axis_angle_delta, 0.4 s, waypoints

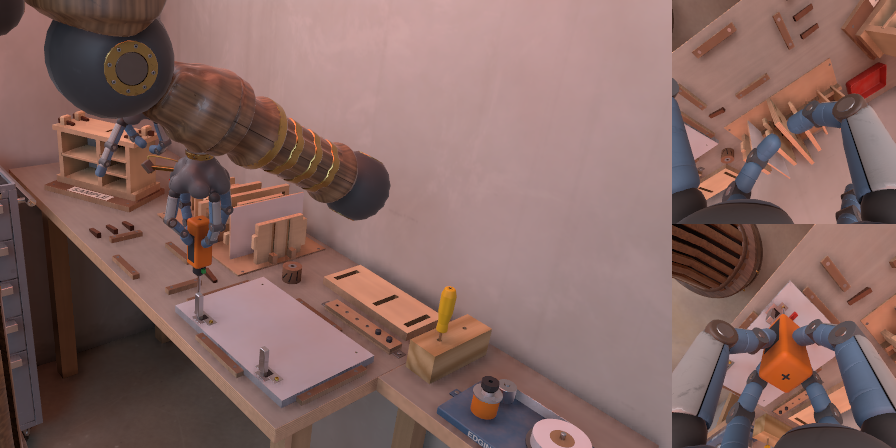R 443 184 213, 1 0 -100, 100 -2 1, 34, tips 0 -26 177, 28 0 177, 0 28 178, -26 0 178. L 499 532 292, 26 18 -95, -27 96 10, 18, tips 0 19 163, 146 0 158, 0 -19 163, -145 0 159. Base. Camera -194 -890 822, 63 66 -41, 75 -66 10

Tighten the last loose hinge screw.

right position: -0.1 -0.2 -0.6; rotation: -0.52 0.81 0.28 0.5; gripper: 2.0; thumb: 0.0 3.9 -2.9; index: -5.5 -0.2 -4.7; middle: 0.1 -5.6 -5.1; ring: 5.6 0.0 -5.1
left position: 0.0 0.0 0.0; gripper: 1.8; thumb: 0.0 0.0 0.0; index: 0.0 0.0 0.0; middle: 0.0 0.0 0.0; ring: -0.2 0.0 -0.1
base: 0.0 0.0 0.0
